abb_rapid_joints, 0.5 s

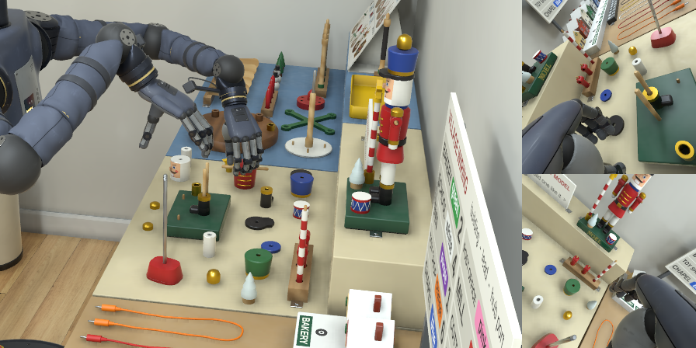R joints 92 61 -62 126 75 -97 60, 466 -234 299, 0 0 -100, 100 0 0, 96, tips 15 -12 123, 21 106 124, 4 106 125, -13 107 122, -28 104 102. L joints 77 43 -79 95 91 -57 -17, 559 104 111, -1 0 -100, -42 91 0, 40, tips 15 -19 125, 21 -74 126, 3 -74 125, -12 -75 122, -28 -77 109. Torso joints 650. Base. Camera 668 -1728 953, -2 90 -42, 100 5 5
T_ROB_R: MoveAbsJ [92.0,61.3,-61.7,126.1,75.1,-96.8,59.9], vmax, fine, tool0;
T_ROB_R: g_MoveTo 96.0;
T_ROB_R: Set_thumb [14.9,-12.0,123.1];
T_ROB_R: Set_index [21.1,105.6,124.2];
T_ROB_R: Set_middle [3.9,106.3,125.3];
T_ROB_R: Set_ring [-12.5,106.7,121.6];
T_ROB_R: Set_little [-28.1,104.4,102.2];
T_ROB_L: MoveAbsJ [76.6,42.5,-78.8,94.8,90.6,-57.4,-16.8], vmax, fine, tool0;
T_ROB_L: g_MoveTo 40.2;
T_ROB_L: Set_thumb [14.8,-19.0,124.5];
T_ROB_L: Set_index [21.1,-74.3,125.6];
T_ROB_L: Set_middle [3.5,-74.3,125.3];
T_ROB_L: Set_ring [-12.4,-74.6,121.7];
T_ROB_L: Set_little [-27.9,-77.0,109.4];
Set_torso [649.7];
Set_base [0.0,0.0,0.0];

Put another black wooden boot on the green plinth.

T_ROB_R: MoveAbsJ [92.0,61.3,-61.7,126.2,75.2,-96.8,59.9], vmax, fine, tool0;
T_ROB_L: MoveAbsJ [75.7,29.6,-74.0,63.0,105.1,-70.6,-57.4], vmax, fine, tool0;
T_ROB_L: g_MoveTo 40.8;
T_ROB_L: Set_thumb [14.8,-18.4,124.7];
T_ROB_L: Set_index [21.0,-74.0,125.7];
T_ROB_L: Set_middle [3.5,-74.4,125.2];
T_ROB_L: Set_ring [-12.4,-74.7,121.7];
T_ROB_L: Set_little [-27.9,-77.2,109.4];
